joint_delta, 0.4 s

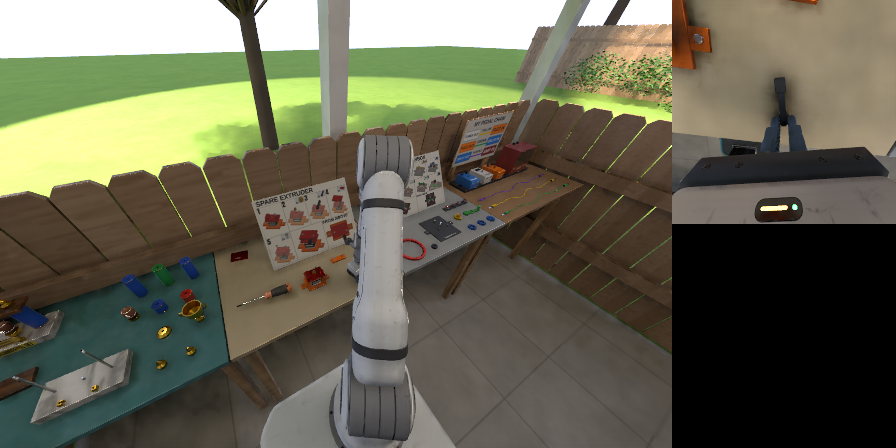R joints 32 39 123 1 19 135, 426 -230 21, 0 1 -100, 21 -98 -1, 11. Torso joints 507. Base. Camera -1 109 768, 67 -36 -65, -47 -88 0

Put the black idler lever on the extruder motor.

R451448520493531224489 B500500500
